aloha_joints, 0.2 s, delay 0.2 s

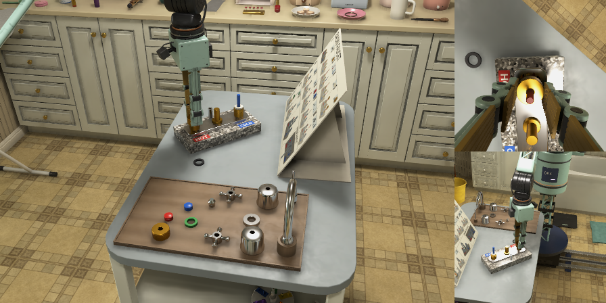R joints 5 61 73 0 46 -127, 986 -78 94, 0 0 -100, 85 53 0, 38. Torso joints 290. Base. Camera -140 -466 765, 80 21 -56, 23 -97 -3
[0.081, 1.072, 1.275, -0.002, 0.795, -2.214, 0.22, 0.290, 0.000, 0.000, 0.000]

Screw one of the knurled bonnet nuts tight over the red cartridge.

[0.081, 1.074, 1.271, -0.001, 0.798, -1.528, 0.00, 0.290, 0.000, 0.000, 0.000]
